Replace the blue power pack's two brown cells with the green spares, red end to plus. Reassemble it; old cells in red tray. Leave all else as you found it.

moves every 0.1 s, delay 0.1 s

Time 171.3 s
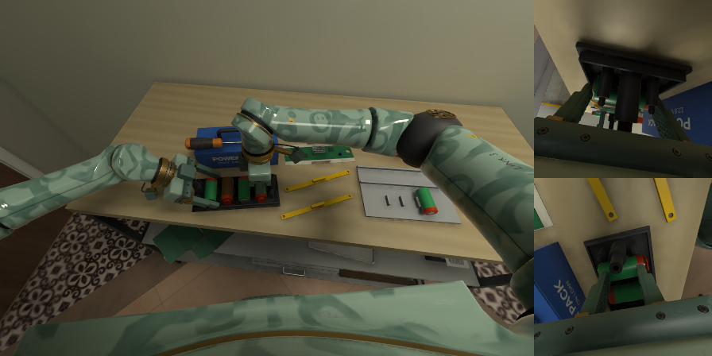C557 R494620321500600500508500400040e565563311 L465624319573568508491498600082e379568263

R487479500
R474468500
R464469499
R460474498
R467481498
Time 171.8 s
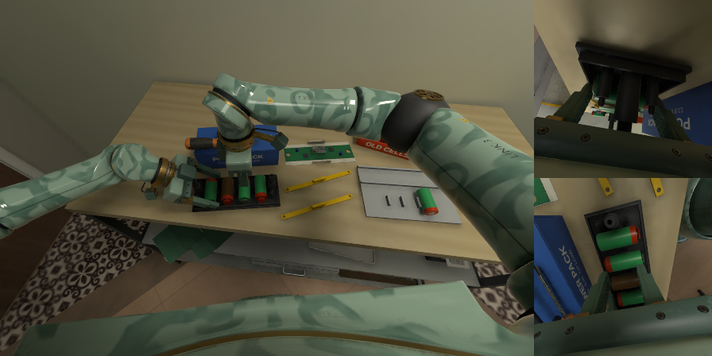C557 R482607320500600500508500400040e556556313 L465624319573568508492498600082e379568262

R478488500
R490495502
hold
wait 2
R499501501499500500500
R498505501499500500539
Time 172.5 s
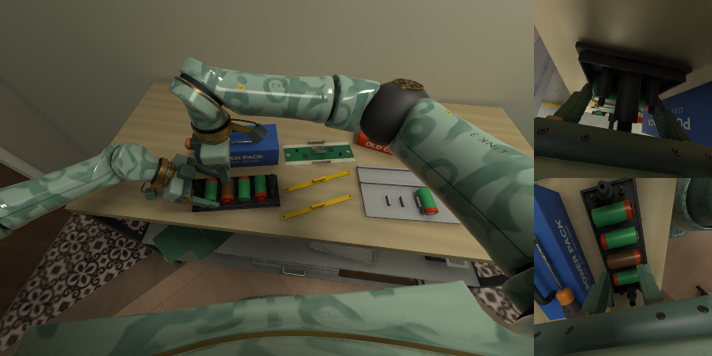C557 R474602319500600501508501400040e546551312 L465624319573568508492498600082e379568262

R497513502
R496522502
R494530502
R493532501
R494527501e495510496
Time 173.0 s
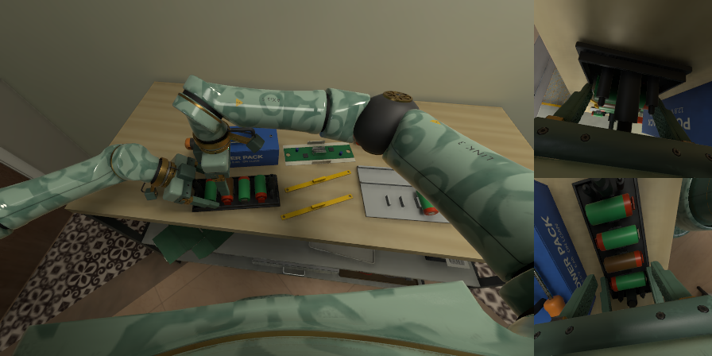C557 R472612319500600500508500400079e543558310 L465624319573568508492498600082e379568262

R497521502e497505498
R499515502
R499510502
hold
hold
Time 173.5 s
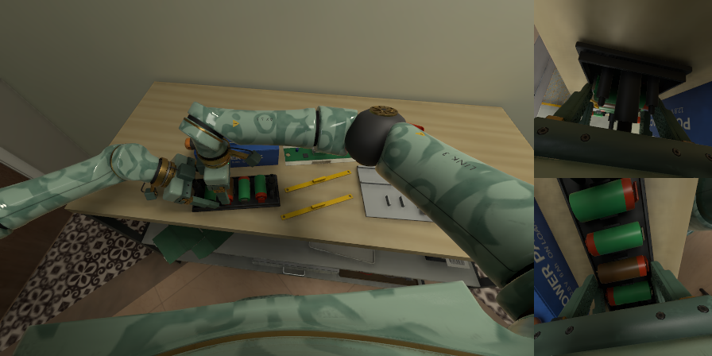C557 R471621319500600500508500400079e542561309 L465624319573568508492498600082e379568262

hold
R500501501500500500492
hold
R499504502
R499506502
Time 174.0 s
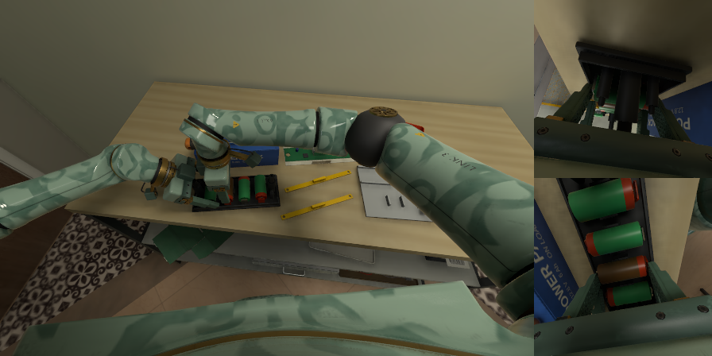C557 R471621319500600500508500400071e542561309 L465624319573568508492498600082e379568262

R500505501
R500504501
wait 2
R500503501500500500460
R500502501500500500460
R500502502500500500490
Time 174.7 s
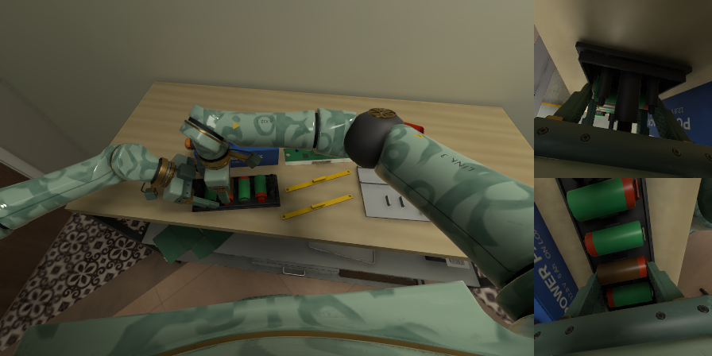C557 R471622319500600500508500400068e542561309 L465624319573568508492498600082e379568262

R500502502500500500490
R500502502500500500490
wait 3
R500499502
R500497502
R500494502
R500492501
R500489501
R500486501
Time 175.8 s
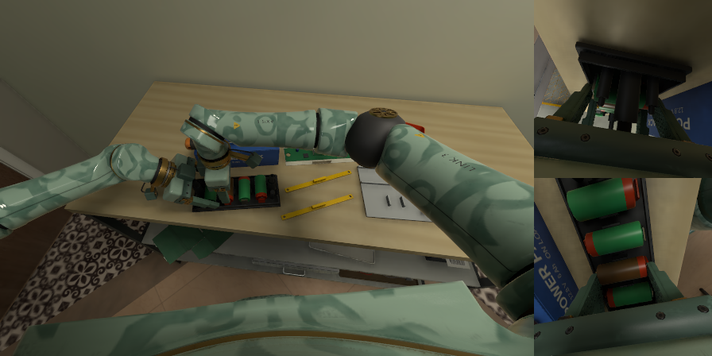C557 R471622318500600500508500400068e543561309 L465624318573568508492498600083e379568262

R499485502
R499480502
R499483502
hold
hold
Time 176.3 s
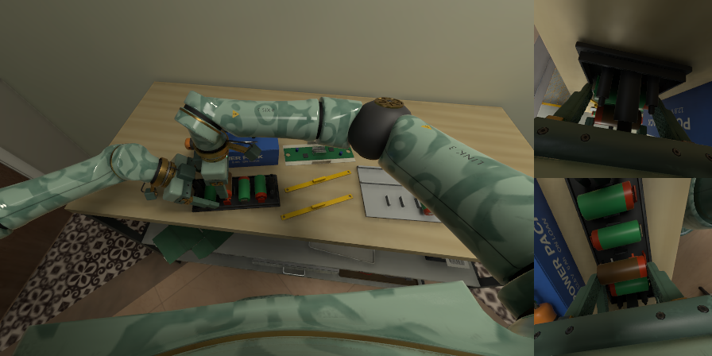C557 R471615319500600500508500400068e543557310 L465624319573568508492498600082e379568262

R500505501
hold
hold
R501491502
R505480504
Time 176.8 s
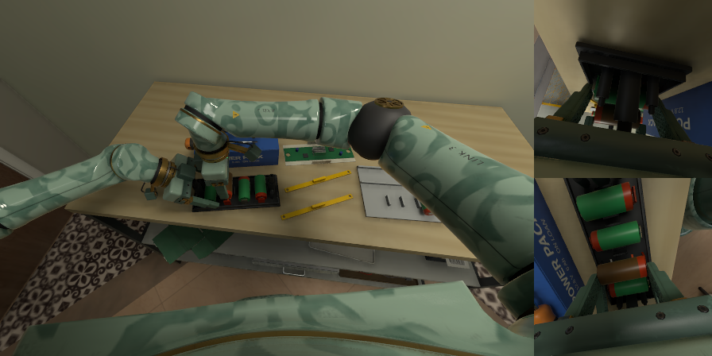C557 R471615319500600500508500400068e543558310 L465624319573568508492498600082e379568262

R519474509500502500500
R535476515499504500500 L499517498
R546477518499505499500 L499509498498500503500
R551479520500505499500 L499499499499500502500
R554487520500506499500 L498489499500500501500
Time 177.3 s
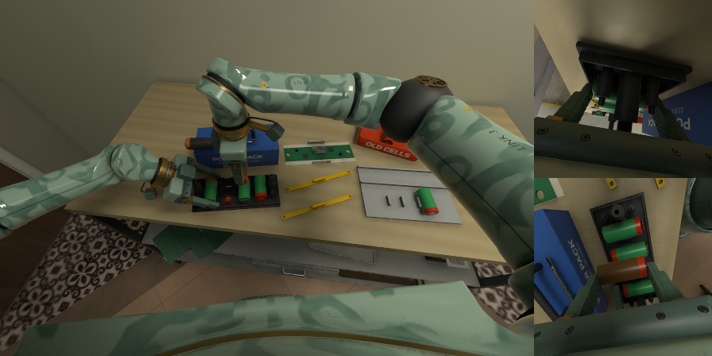C557 R485603324499600500504500400068e556550313 L465624318573568507491498600082e379568262

R556495519499506500500 L496478499501500500500e493486499
R557500519500506500500 L487471498
R558502520500506499500 L476469498501501500500
R556503519500506499500 L470470499505505499500
R556504520500506499500 L469472502511510497500
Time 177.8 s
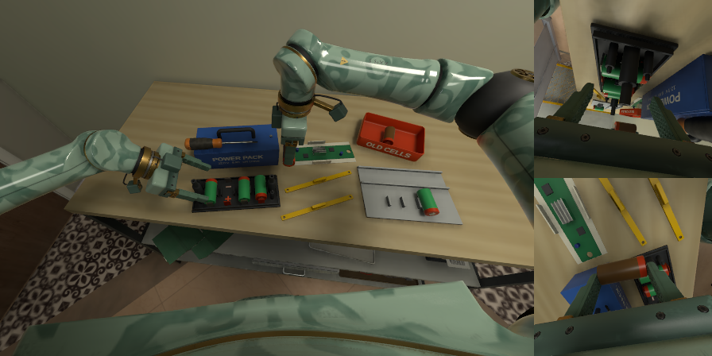C557 R519600336500600500492500400068e588547308 L457610317573568508493496600082e372559256

R557505520500506500500 L476480507520518496500
R557505519500505500500 L485489511529524495500
R556505519500505499500 L490493514535527494500
R556504520500506499500 L492494514539528493500
R556504520500506500500 L492495514541526493500
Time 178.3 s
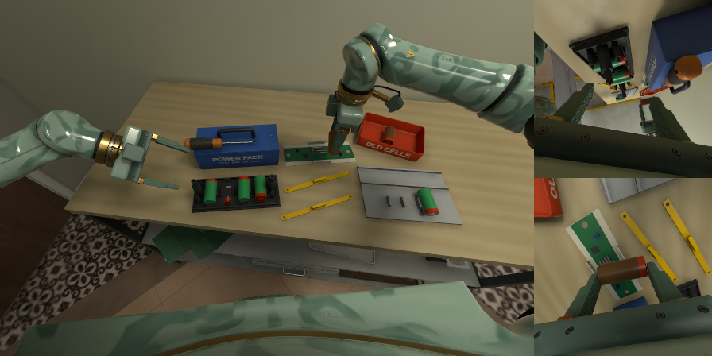C557 R550603347500600500481500402068e606545299 L447602323582557508528448581082e371559254

R556504519501506500500 L492495515542525493500
R556504519501506499500 L492495515543523494500
R555504520500506499500 L492495514544521494500
R556503520500506500500 L491495514545520493500
R555503519501506500500 L491494515546518493500
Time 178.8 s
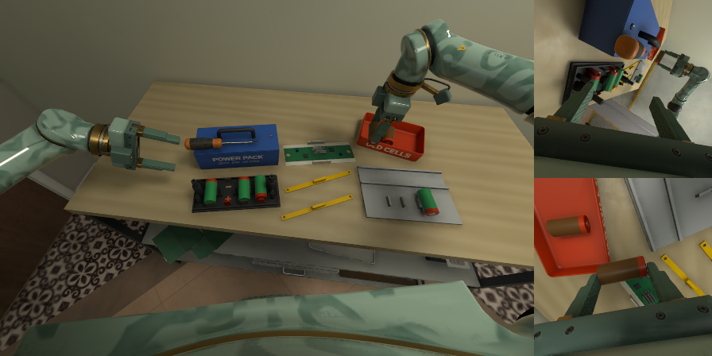C557 R578605358500600499471499404068e612545294 L443599330591541509540409511082e374565256

R552504518501505499500 L492494514546516494500
R548503517501505499500 L491494514547514494500
R535502513501504499500 L491495515547512493500
R523501509 L491495515548511493500
R511500504500501499500 L491494514548509494500
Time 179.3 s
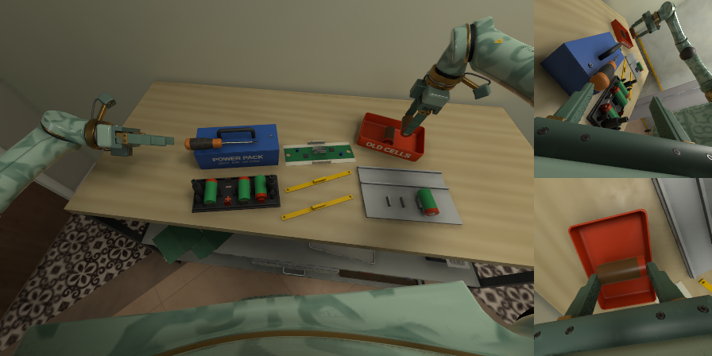C557 R606607367500600500462500408068e610545296 L437596339598519509518442421082e383572264

R502499501 L492497513545506494500
L498509510535504495500
L505522507521502497500
L507524504510500499500
L506520501
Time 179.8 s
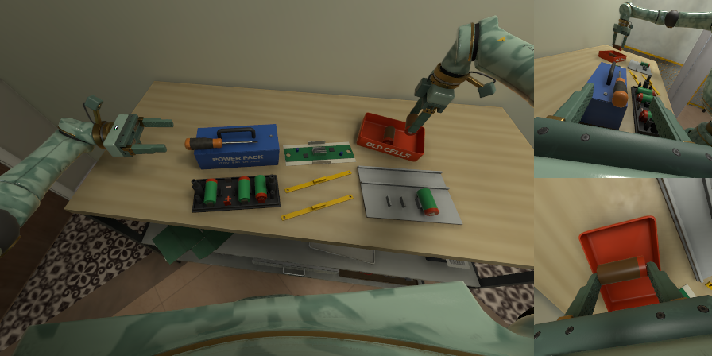C557 R607607368500600500461500408068e609544296 L436601345600506508508499400082e393575273

L504512499
hold
hold
hold
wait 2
R501499498
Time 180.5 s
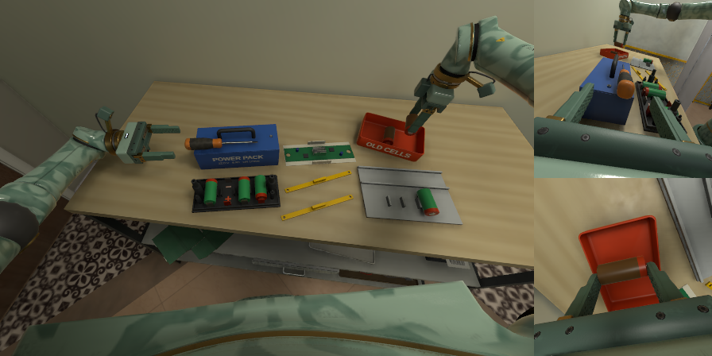C557 R607607368500600500461500408068e609544296 L437605345599506509509500400082e395576273

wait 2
R500499499
hold
L500500499501500500464
R500505499
R500513499
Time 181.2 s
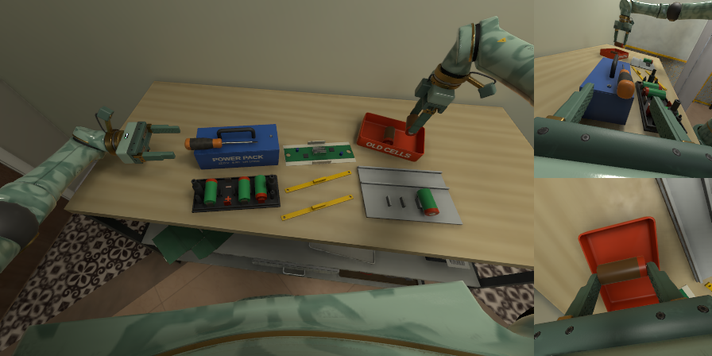C557 R607607368500600500461500408068e610544296 L437605345599506509509500400082e395576273

R500521500 L507501499
R499526500 L517502498500499500500
R500523499 L523502498500498500500
R500518499 L526502498
R500512499 L527502500500499500500
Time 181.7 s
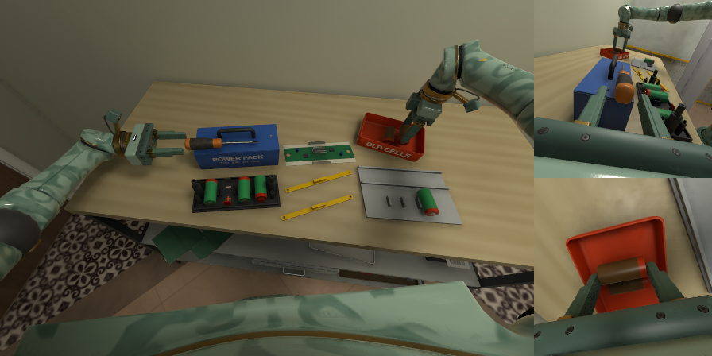C557 R607619368500600500461500408068e607550296 L443606344599506510510500401046e394579270

R500509500 L526502502
R500505500 L523502501
R500501499 L518501501
L511501501
L504500500
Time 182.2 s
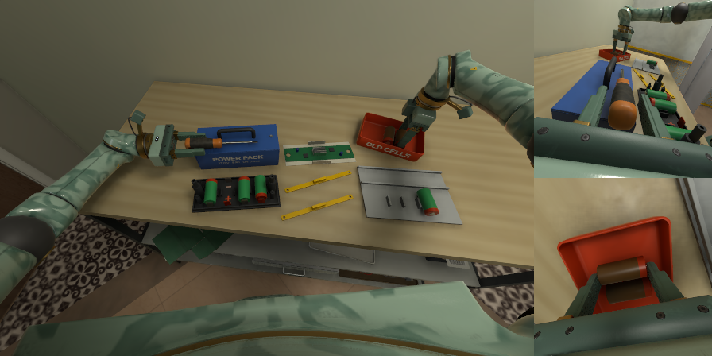C557 R607623368500600500461500408068e606552297 L457607345599506511511500401046e398583270

hold
hold
R500501500500500500511 L500500500500500500460
L500500500500500500460
R500500500 L500499500500500500471
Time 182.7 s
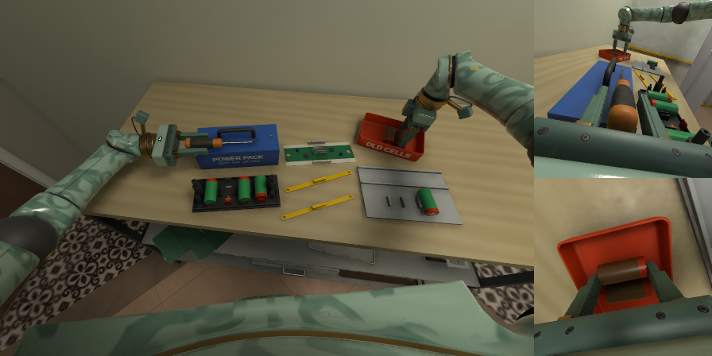C557 R608623368500600500461500408073e606552297 L458607345599506511511500401029e399583270

hold
hold
R500499499
hold
hold
R500490499 L500489499
